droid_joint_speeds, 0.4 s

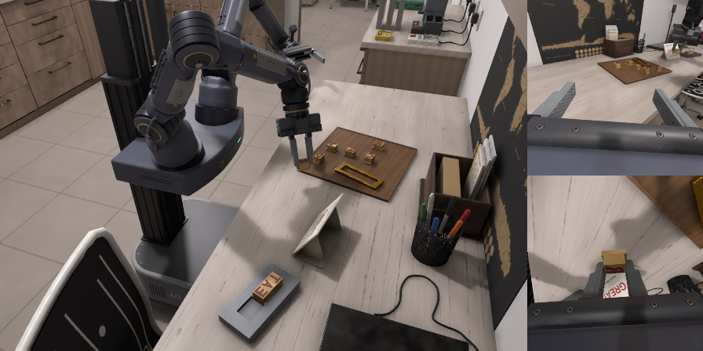R joints 4 35 37 110 -71 75 -50, 459 -159 852, 28 -39 -88, 86 50 6, 27. L joints 92 30 23 101 53 90 32, 326 446 887, 71 -70 -7, -70 -71 -5, 110. Torso joints 388. Base. Camera 643 -1006 1450, -27 75 -60, 95 32 -1

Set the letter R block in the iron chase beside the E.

[0.53, -0.42, -0.22, 0.15, 0.07, -0.28, -0.09, 1.00, 0.00, 0.00, 0.00, 0.00, 0.00, 0.00, 0.00, 0.00, 0.000, 0.000, 0.000, 0.000]
